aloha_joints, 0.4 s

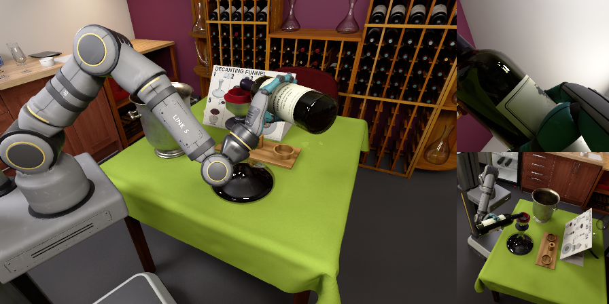R joints 24 43 -31 104 -14 -101 31, 507 -336 398, 97 -25 0, 2 8 100, 68, tips 13 -1 104, 19 85 106, 3 74 106. Torso joints 554. Base. Camera 71 -647 611, 53 64 -55, 75 -66 -4
[0.422, 0.750, -0.538, 1.820, -0.246, -1.769, 0.535, 0.84, 0.013, -0.001, 0.104, 0.019, 0.085, 0.106, 0.003, 0.074, 0.106, 0.554, 0.000, 0.000, 0.000]

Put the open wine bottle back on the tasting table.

[0.471, 0.818, -0.366, 1.871, -0.076, -1.770, 0.666, 0.66, 0.015, 0.041, 0.098, 0.017, 0.059, 0.108, 0.004, 0.059, 0.103, 0.554, 0.000, 0.000, 0.000]
